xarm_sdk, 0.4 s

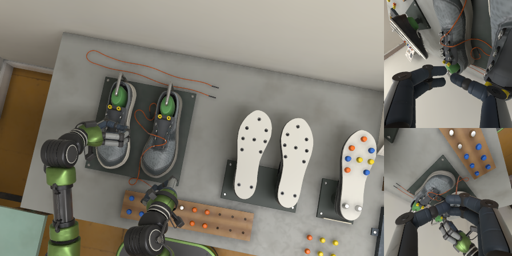R 462 44 209, 30 23 -93, -80 58 -12, 0, tips 0 -5 128, 12 5 131, -12 4 130. L 613 177 165, 35 -78 -52, 47 63 -62, 6, tips 0 12 129, 12 -11 131, -12 -11 131. Base. Camera 489 -66 1452, 13 4 -99, 19 -98 -1
right.set_servo_cartesian([462.3, 44.1, 208.6, -172.5, 21.0, -123.1])
right.set_gripper_position(0)
right.move_thumb(0.0, -4.8, 127.8)
right.move_index(11.5, 4.8, 130.6)
right.move_middle(-11.5, 4.3, 129.6)
left.set_servo_cartesian([613.3, 177.1, 165.3, -130.0, 35.6, 177.9])
left.set_gripper_position(40)
left.move_thumb(0.0, 12.4, 129.3)
left.move_index(11.5, -10.6, 130.9)
left.move_middle(-11.5, -10.7, 130.8)
base.move(0.0, 0.0, 0.0)

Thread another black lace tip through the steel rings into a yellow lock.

right.set_servo_cartesian([443.5, 100.2, 305.5, -165.5, 28.4, -113.1])
right.move_thumb(0.0, -2.6, 127.0)
right.move_index(11.5, 2.1, 128.9)
right.move_middle(-11.5, 2.7, 128.7)
left.set_servo_cartesian([613.2, 177.1, 165.4, -130.0, 35.7, 177.9])
left.set_gripper_position(39)
left.move_thumb(0.0, 12.1, 130.2)
left.move_index(11.5, -10.4, 130.9)
left.move_middle(-11.5, -10.6, 130.9)
base.move(-0.1, 0.0, 0.0)
